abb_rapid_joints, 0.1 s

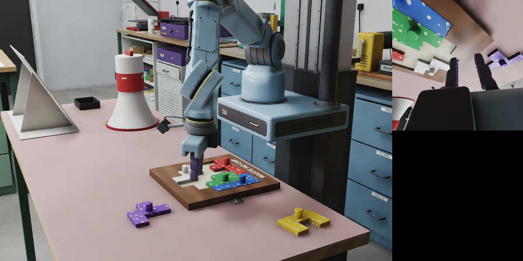R joints -31 58 21 78 -43 56 -91, 525 409 68, 4 -3 -100, 67 75 1, 29. Torso joints 497. Base. Camera 963 1261 446, -43 -85 -29, -89 46 -1
MoveAbsJ [-30.5,58.3,21.1,78.5,-43.5,55.9,-91.3], vmax, fine, tool0;
g_MoveTo 29.4;
Set_torso [497.2];
Set_base [0.0,0.0,0.0];

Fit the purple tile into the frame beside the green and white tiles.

MoveAbsJ [-30.0,64.3,21.8,64.1,-47.4,64.6,-108.2], vmax, fine, tool0;
g_MoveTo 31.0;
Set_base [0.1,-0.1,0.0];
